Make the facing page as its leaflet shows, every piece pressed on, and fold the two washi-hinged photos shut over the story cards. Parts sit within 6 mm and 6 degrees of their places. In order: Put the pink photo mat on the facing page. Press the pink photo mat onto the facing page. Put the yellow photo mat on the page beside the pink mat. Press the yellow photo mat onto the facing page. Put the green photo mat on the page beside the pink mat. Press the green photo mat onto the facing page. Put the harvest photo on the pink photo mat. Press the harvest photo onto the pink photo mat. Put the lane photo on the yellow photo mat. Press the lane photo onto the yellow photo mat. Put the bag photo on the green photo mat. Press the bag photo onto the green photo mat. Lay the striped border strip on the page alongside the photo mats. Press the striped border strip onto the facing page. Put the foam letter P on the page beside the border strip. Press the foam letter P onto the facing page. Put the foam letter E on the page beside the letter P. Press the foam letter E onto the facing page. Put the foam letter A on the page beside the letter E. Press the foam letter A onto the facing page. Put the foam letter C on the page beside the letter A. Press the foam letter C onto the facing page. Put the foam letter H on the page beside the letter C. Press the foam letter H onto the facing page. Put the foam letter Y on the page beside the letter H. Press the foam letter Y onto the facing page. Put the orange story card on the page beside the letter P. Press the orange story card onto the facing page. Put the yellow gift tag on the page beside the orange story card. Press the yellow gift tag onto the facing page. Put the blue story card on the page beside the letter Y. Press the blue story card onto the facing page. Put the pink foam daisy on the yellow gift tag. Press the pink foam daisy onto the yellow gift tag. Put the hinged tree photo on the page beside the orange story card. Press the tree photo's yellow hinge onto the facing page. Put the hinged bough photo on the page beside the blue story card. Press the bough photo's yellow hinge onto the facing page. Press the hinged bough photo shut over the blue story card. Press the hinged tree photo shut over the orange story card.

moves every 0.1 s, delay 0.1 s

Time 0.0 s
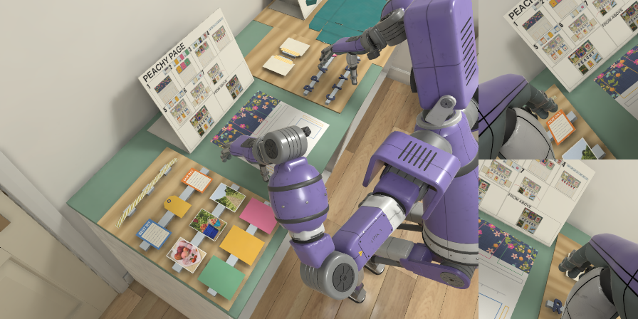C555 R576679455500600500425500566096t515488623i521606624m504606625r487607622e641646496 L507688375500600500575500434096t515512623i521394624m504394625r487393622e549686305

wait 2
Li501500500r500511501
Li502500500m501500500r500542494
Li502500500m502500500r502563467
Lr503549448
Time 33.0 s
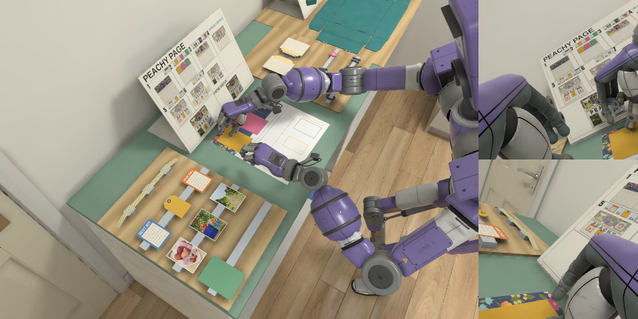C555 R489731437465589472410459483012t514527625i515563626m506544575r490540566e598707475 L508719401441571539565570471020t515470624i524436626m506436625r490460566e591720315

R499504500t501501500 L496495445e513475453
R499498500 L495495444499501501500
R501493499 L495496445
R508493494 L496496445499501500500
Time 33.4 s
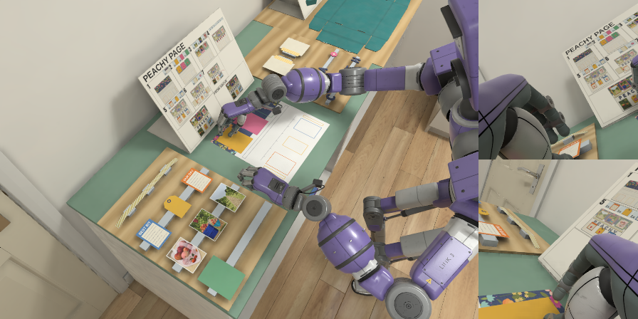C555 R489731436465589472410460483009t515530624i515563626m506544575r490540566e598707475 L507717378441570539564571469020t515470624i524436626m506436625r490460566e597710296

R515498491e509505508 L496497444498501500500
R512506492 L496498445498501501500
R504509497 L496498445
R500508499 L496499445499500501500
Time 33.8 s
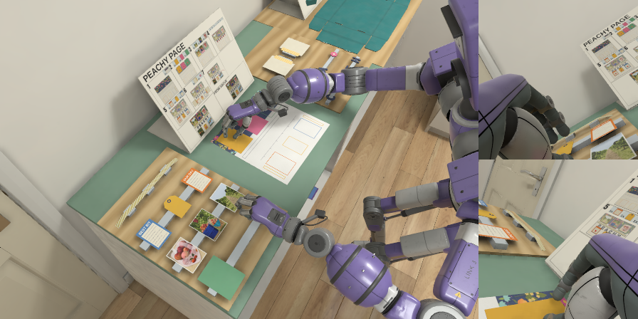C555 R494731434465589472410459483009t515530624i515563626m506544575r490540566e601709477 L506716354440571538563571467020t515470624i524436626m506436625r490460566e606698282

R500503500 L496499446
R500498500 L495500444498501501500
R500493499t500497501 L495501444
R507492495 L496502445499501500500
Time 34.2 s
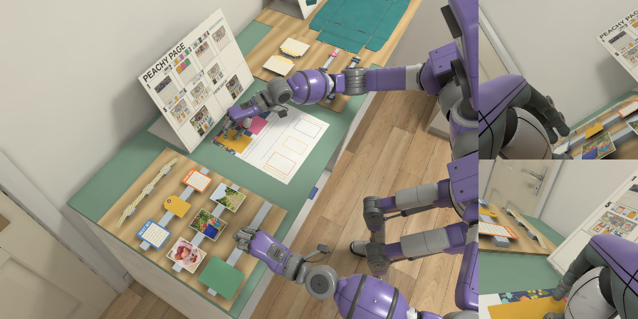C555 R494731434465589472410460483008t515530624i515563626m506544575r490540566e601709477 L504715331440571537561571465020t515470624i524436626m506436625r490460566e613687274

R514497491t500499500 L497503447499501500500
R512506493 L497505454
R505510496 L498507466499500501500
R500508499 L498505481
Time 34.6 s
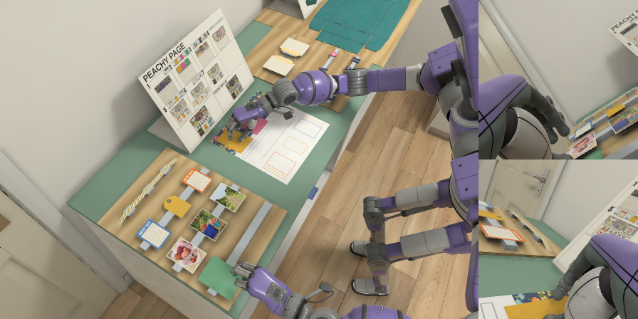C555 R498731431465589472410459483010t515529624i515563626m506544575r490540566e603711478 L503717310440571537561571464020t515470624i524436626m506436625r490460566e615681272

L499502493499500500500
hold
hold
hold
